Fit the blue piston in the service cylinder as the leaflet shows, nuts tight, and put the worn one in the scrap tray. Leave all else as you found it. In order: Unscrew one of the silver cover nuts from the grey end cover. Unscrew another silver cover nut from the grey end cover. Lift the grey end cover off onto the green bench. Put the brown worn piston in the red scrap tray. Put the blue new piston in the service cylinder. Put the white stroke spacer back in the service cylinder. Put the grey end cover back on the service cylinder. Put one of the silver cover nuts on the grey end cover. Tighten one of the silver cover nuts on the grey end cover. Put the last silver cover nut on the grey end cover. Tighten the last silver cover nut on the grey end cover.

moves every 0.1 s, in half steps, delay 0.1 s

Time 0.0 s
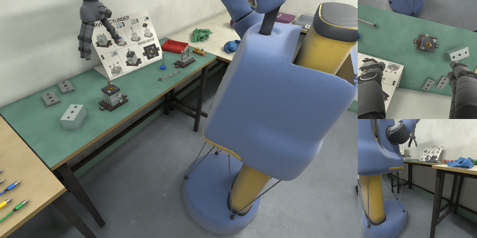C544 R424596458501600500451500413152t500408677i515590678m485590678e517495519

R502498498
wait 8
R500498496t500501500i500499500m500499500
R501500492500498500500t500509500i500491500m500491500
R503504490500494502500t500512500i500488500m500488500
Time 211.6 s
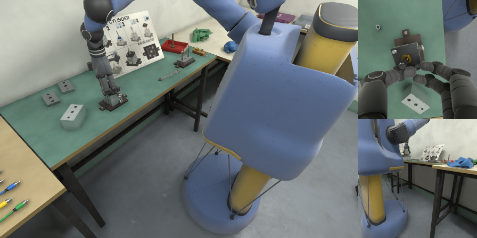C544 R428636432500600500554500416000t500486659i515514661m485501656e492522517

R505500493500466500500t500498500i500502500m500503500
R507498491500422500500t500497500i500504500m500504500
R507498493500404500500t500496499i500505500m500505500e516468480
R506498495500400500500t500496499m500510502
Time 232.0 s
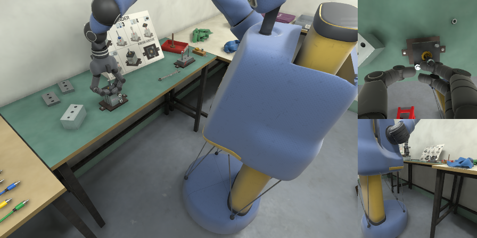C544 R431637431500600500571500570005t500486659i515514661m485511660e503503505

Rt500504497i500495497m500498498
R502498498500504500500t500509494i500492496m500495496
R500498496500524500500t500510494i500491495m500494496
R500498496500548500500t500507495i500492496m500497498
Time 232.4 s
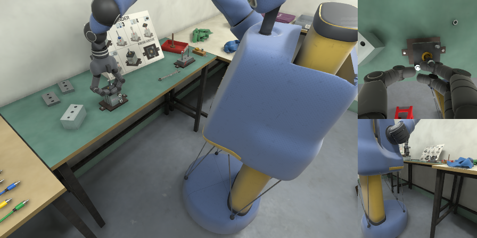C544 R431637431500600500571500570003t500486659i515514660m485508658e503503505

R500498496500558500500t500509494i500490495m500498499e485522512
R500498496500560500500t500510493i500489494m500498499
R500498496500558500500t500512492i500487494m500497499
R500498496500558500500t500514491i500486493m500496498
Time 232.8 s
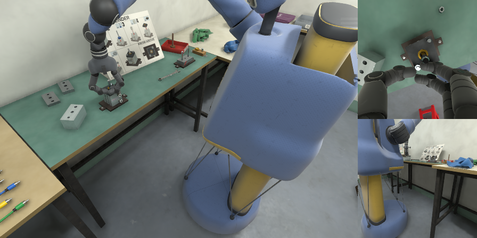C544 R430637431500600500593500536000t500486659i515514660m485504656e500507508

R500498496500558500500t500515490i500485492m500496498
R500498496500560500500t500516489i500484491m500496498e485522512
R500498496500558500500t500518488i500482491m500495498
R500500498500558500500i500481490m500495498
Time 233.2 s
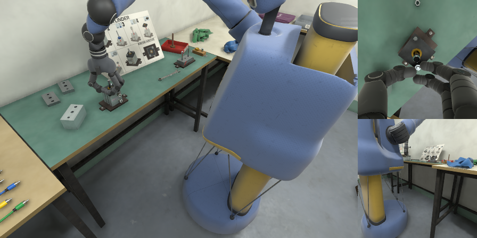C544 R430637431500600500600500492000t500487659i515514661m485501655e497512511

R500500498500558500500
R502500498500556500500t500514491i500485493m500497498e487522511
R502500498500536500500t500505497i500495498m500499499
Rt500499500i500501500m500501500
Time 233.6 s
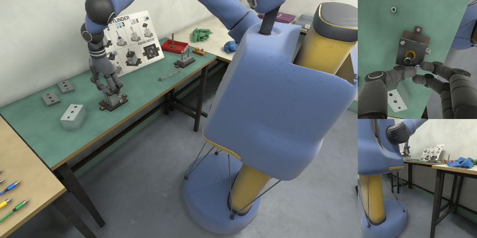C544 R429637431500600500587500450000t500487659i515514661m485500655e495516513

Rt500498500i500502500m500503500
Rt500497500i500504500m500504500
Rt500496500i500505500m500505500
Rt500492499i500507499m500515503
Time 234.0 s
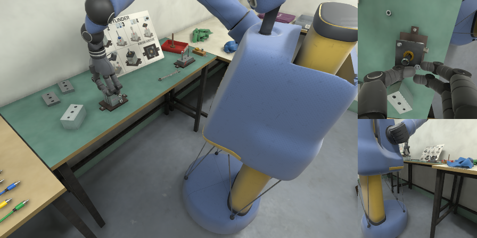C544 R429637431500600500584500446002t500484659i515516661m485502655e494517514

Rt500494499i500503499m500515504
Rt500497499i500501499
Rm500506502
Rm500503501
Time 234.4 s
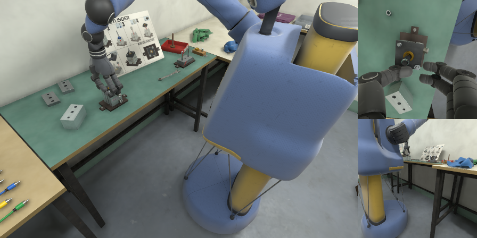C544 R429637431500600500584500446018t500478658i515521660m485517659e494517514

R502496498m500502501
R502494498
hold
hold
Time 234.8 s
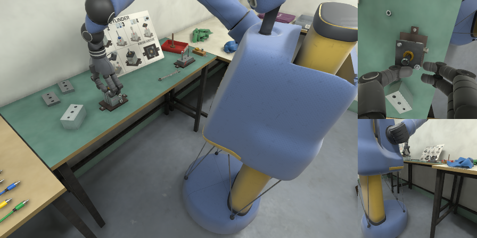C544 R429636431500600500584500446019t500478658i515521660m485519660e495517514

hold
R502498498500476500500t500502500i500498500m500499500
R504500498500454500500t500507497i500494497m500495498
R504500498500466500500t500503499i500498499m500498499
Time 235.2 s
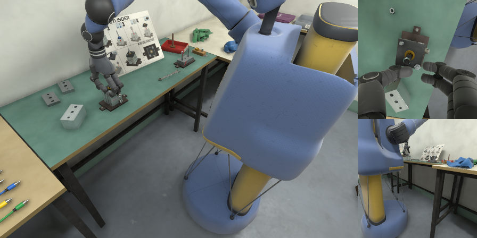C544 R429636431500600500590500457018t500479658i515520660m485519660e495516513

R502500498t500507497i500494498m500494498
R500500498t500502502i500497501m500497501
hold
Rt500496502i500497502m500497502
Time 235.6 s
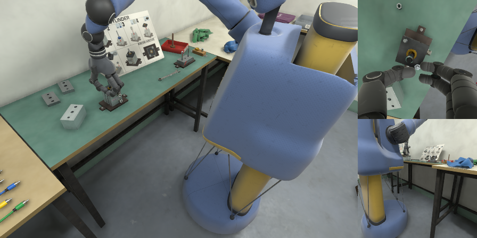C544 R429637431500600500594500466007t500485657i515514659m485514659e495515513

Ri500496501m500496501
Ri500496500m500495500
Ri500501500m500495500
Rt500506498i500496498m500497498
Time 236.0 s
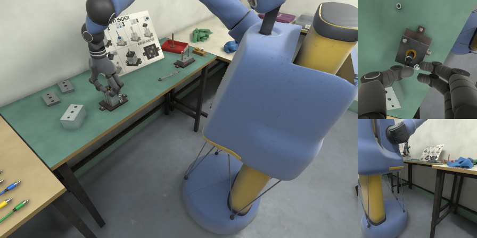C544 R429637431500600500594500466008t500481659i515513661m485510660e495515513

Rt500512494i500491495m500494496
Rt500517491i500486492m500490493
Rt500515491i500485491m500491494
Rt500516491i500482491m500492496
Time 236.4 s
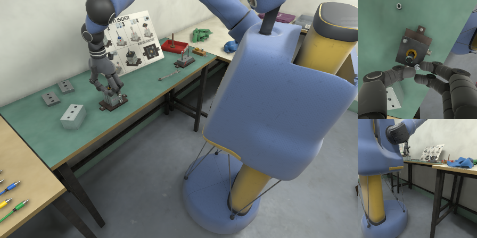C544 R429637431500600500594500466000t500486658i515514661m485502655e495515513

R502498498500504500500t500516490i500481490
R502500500500524500500
R500500500500546500500t500517489i500480489m500495498e491518511
R500500500500556500500
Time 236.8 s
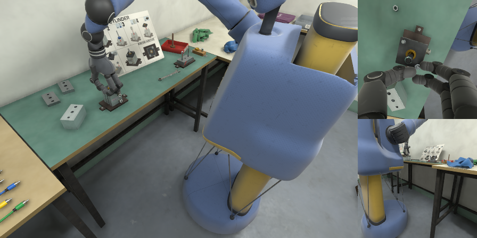C544 R429636431500600500589500454000t500486658i515514661m485499655e495516513

R500500500500558500500
R500502500500560500500
R502502500500554500500t500513492i500484492m500497498e491520511
R504502500500534500500t500504497i500494497m500499499
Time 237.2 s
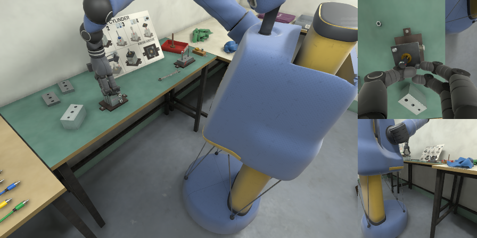C544 R428636431500600500561500421000t500487658i515514662m485499655e493520516

Rt500499500i500501500m500501500
Rt500497500i500503500m500502500
R506500499t500496500i500504500m500504500
Rt500496500i500505500m500505500
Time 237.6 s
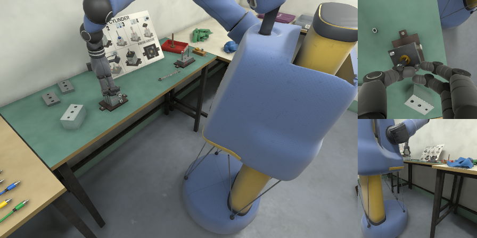C544 R428637432500600500553500415001t500484658i515515662m485500655e492521516

R502498498t500493500i500506499m500516503
Rt500496500i500503499m500516504
Rm500514504
Ri500500499
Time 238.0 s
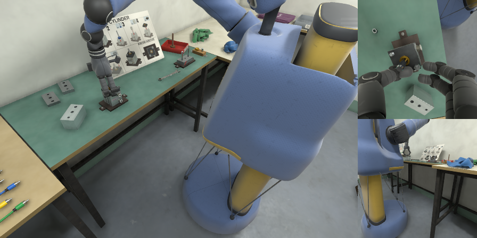C544 R428637432500600500553500415017t500478658i515521661m485515658e492521516

hold
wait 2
R502496498
hold
R500496498
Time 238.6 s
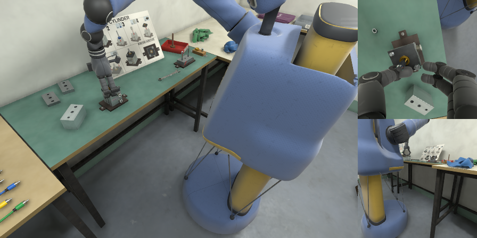C544 R428637431500600500553500415019t500478658i515520660m485519660e492521516

hold
hold
hold
R502484498
R502466498
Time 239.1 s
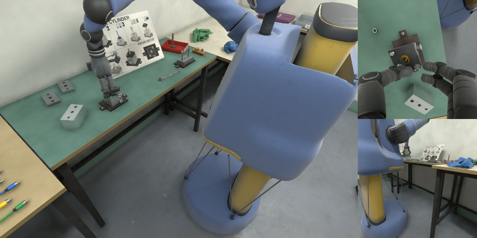C544 R428636431500600500553500415019t500478658i515520660m485519660e492521516

R502446500
R504432500
R506412495500498500500
R509398493500492500500e538442482
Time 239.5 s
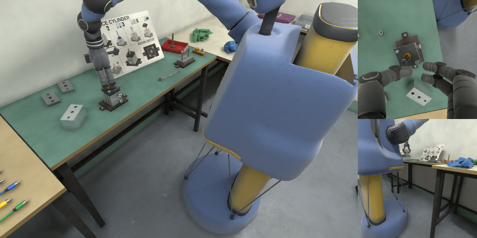C544 R428626432500600500553500415019t500478658i515520660m485519660e496516516

R523394487502480500500
R542404477502468500500e552434476
R571448464500460500500e556436480
R596492453500454500500e545452491
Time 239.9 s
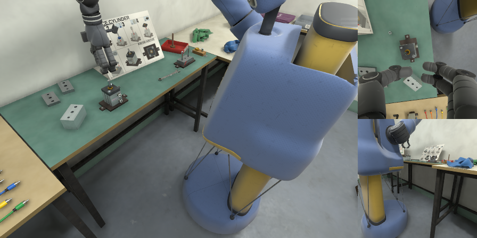C544 R434604429500600500565500424019t500478658i515520660m485519660e507501512

R609512446500450498500e528474501
R603516453500448498500
R569522490500444498500
R530526533500440498500e503512544
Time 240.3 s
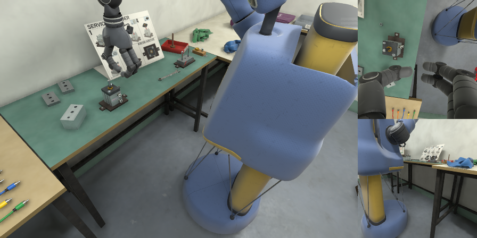C544 R455604419499600500588501453019t500478658i515520660m485519660e515493510

R483526570500442498500
R450524592500440498500
R438522599500440500500
R436522597500442500500
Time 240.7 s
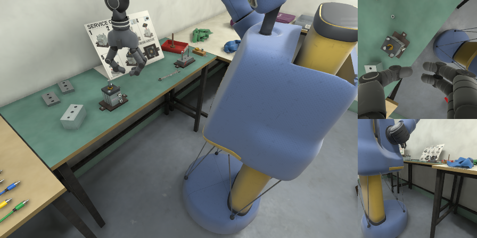C544 R454610432500600500600500498019t500478658i515521660m485519660e517494520

R436522597502442502500e511502525
R436522597502446502500e510500517
R436522597502448502500e504504516
R438532593502452502500e496512515
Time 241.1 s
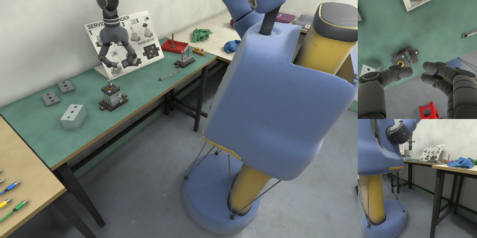C544 R440615455501600499591500541019t500478658i515521660m485519660e520495526

R452560574502458502500e479524514
R467590552502464502500e466538516
R479604528502474504500e457548515
R489606511500486504500e455552513
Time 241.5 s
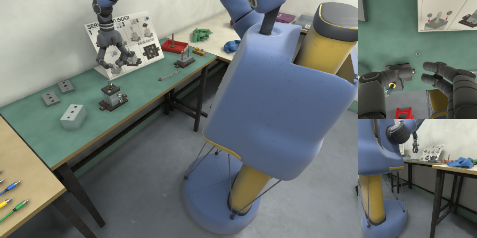C544 R429629472501600500573499568019t500478658i515521660m485519660e516500530

R496590502500494502500
R500574500
R502554498
R502536496
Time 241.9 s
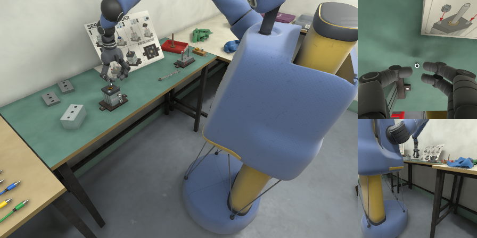C544 R427649474501600500568500573019t500478658i515521660m485519660e508510532

R500516496
hold
R502498498
hold
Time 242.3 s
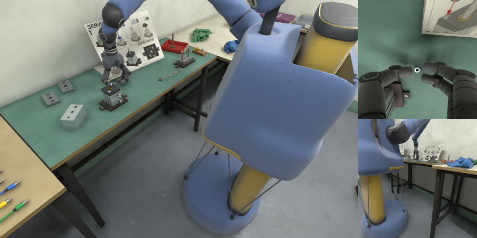C544 R427654474500600500568500573019t500478658i515521660m485519660e506513533

R500498498500498500500
R498502496500484500500
R498506496502468500500
R498506496502462500500
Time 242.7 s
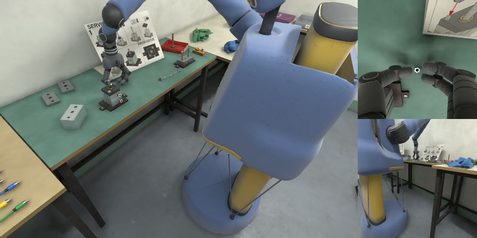C544 R427655474500600499564500577019t500478658i515521660m485519660e505513532

R498506496500460502500
R500508496500468502500
R502510498500478500500
R500512498e493504493
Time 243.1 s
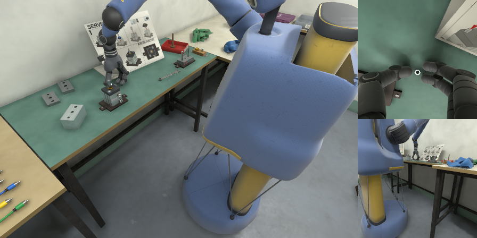C544 R427657474500600500540500591019t500478658i515521660m485519660e505512529

R500510498500498500500t500505500i500496500m500496500e493506495
Rt500506500i500495500
Rm500496501
Rt500503501i500496501m500496501
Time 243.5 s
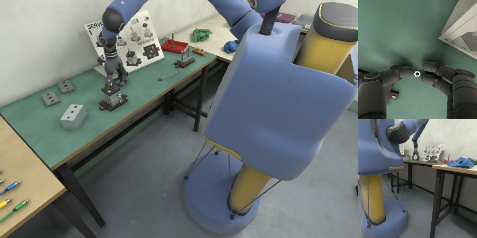C544 R427659474500600500536500593013t500482658i515518660m485517659e504512528

Rt500502501i500496501m500496501
Rt500503501i500496501m500496501
Rt500499500i500495500m500500501
Ri500495500
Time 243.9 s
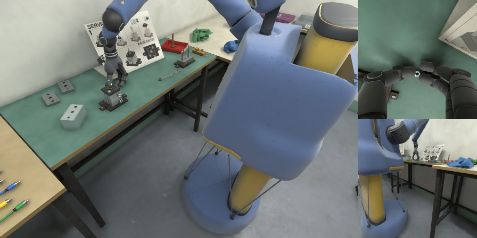C544 R427658474500600500536500593006t500485659i515513660m485514660e504512528

Rt500498500i500495500
Rt500502500i500501500m500499500
Rt500504499i500500499m500497499
Ri500500499
hold
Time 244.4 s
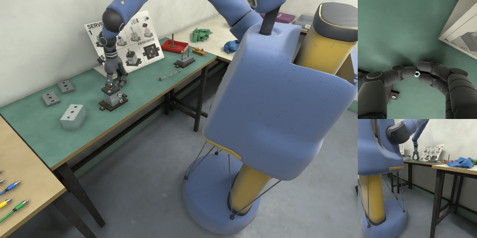C544 R426659474500600500536500593004t500485658i515509659m485514660e504512528

R502496498
R502488498m500496499
R502482498
R502478498
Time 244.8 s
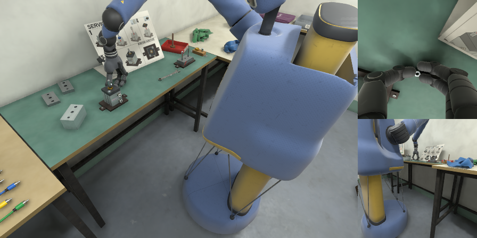C544 R426657474500600500536500593003t500486659i515509659m485514660e505511528

R502474498
R500474498
R500484498
hold
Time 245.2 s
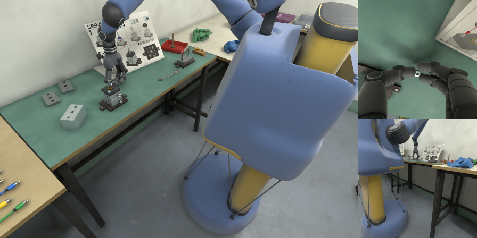C544 R427652474500600500536500593003t500485659i515509659m485514660e507509528

hold
R500486496
R501470494
R502456484500498500500
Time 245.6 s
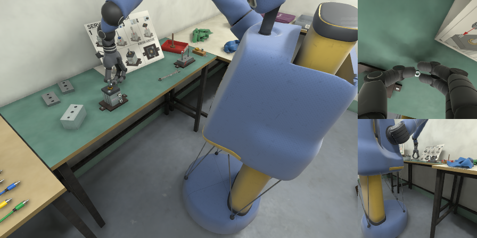C544 R426650473500600500536500593003t500485659i515509659m485514660e507508528

R501448472500496500500
R499446452502492500500
R499446436502490500500i500499500m500495498
R498456430500490500500e499480452
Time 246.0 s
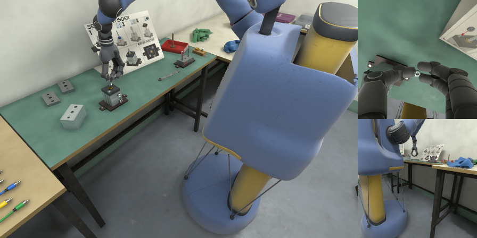C544 R426639466500600500532500595003t500485659i515509659m485514660e510503523

R498464430500492500500
R499476440500494498500
R501484452500494498500
R501494468
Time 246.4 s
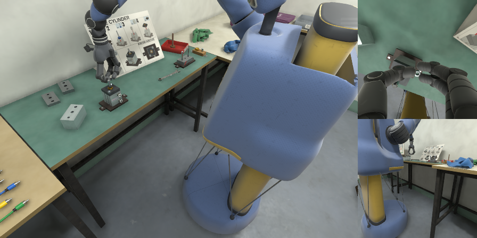C544 R426633452500600500527500596003t500485659i515508659m485514661e510499513

R500504480
R501506490
R502500496498500502500
hold
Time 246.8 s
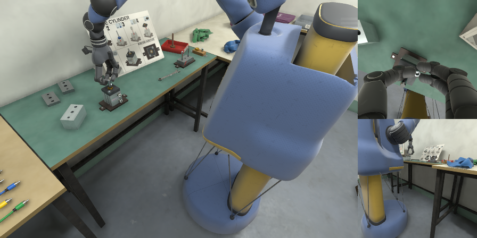C544 R426634449500600500526500597003t500485659i515508659m485514661e508499510

hold
R502504498
R502508498
R500508498
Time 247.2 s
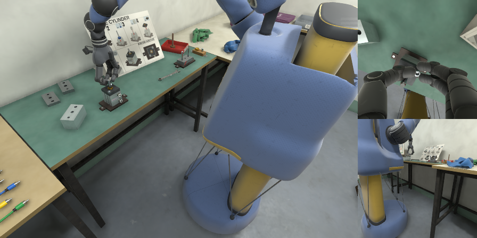C544 R426634449500600500526500597003t500485659i515508659m485514661e509499511

R500508498
R502508498
R502506498
R502504498t500503499i500499500
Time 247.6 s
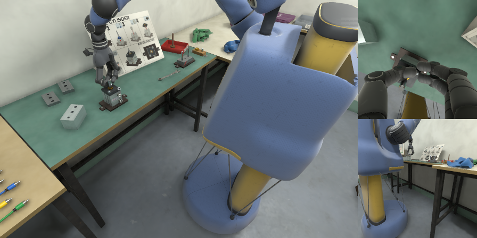C544 R426636449500600500526500597000t500488658i515508659m485511659e508500511

hold
hold
Rt500501500m500498500
Rt500500501i500501500
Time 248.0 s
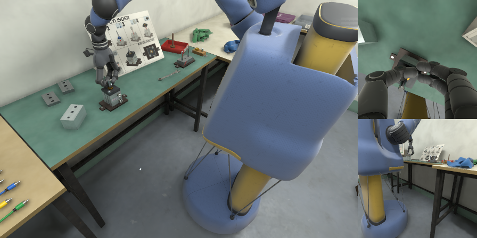C544 R426637449500600500526500597000t500489657i515507659m485511659e507501512

R502498498502496500500
R502496496502480500500
R500494496500472500500t500501499
R500492496500482500500i500499500
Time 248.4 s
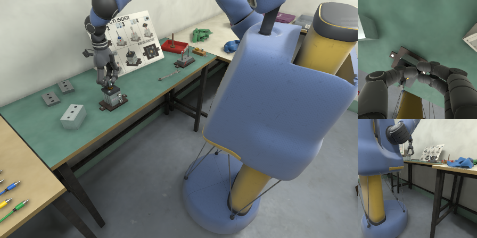C544 R426636449500600500516500599000t500488658i515508659m485511660e508500510

R500488498
R502484498
R502484498
R502490498t500501499m500499499
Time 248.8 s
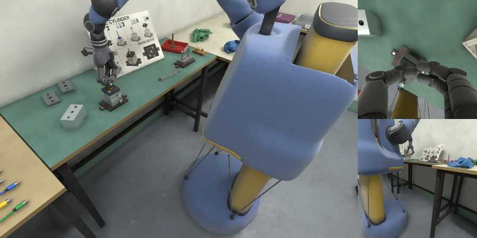C544 R426634448500600500511500599000t500489658i515507659m485510660e509498509

Rt500502499i500499500m500499499
Rm500498499
Ri500499500
Ri500499500
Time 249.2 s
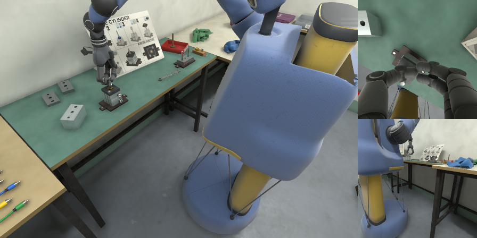C544 R426633448500600500511500599000t500490657i515506659m485508659e509498509

Rt500499500i500501500m500501500
R502494498t500496501i500506501m500505501
R504496500500512500500t500492501i500510501m500509501
R504500500500528500500t500492501i500510501m500508501
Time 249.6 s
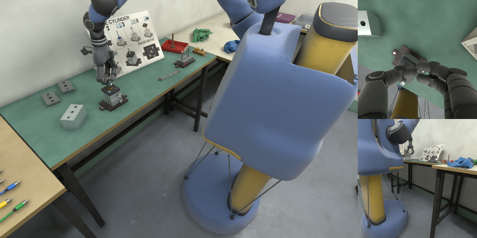C544 R426633448500600500513500599000t500488658i515509659m485510659e509498509

R502502500500524500500t500494501
R500500500500510500500
Rt500499500
hold
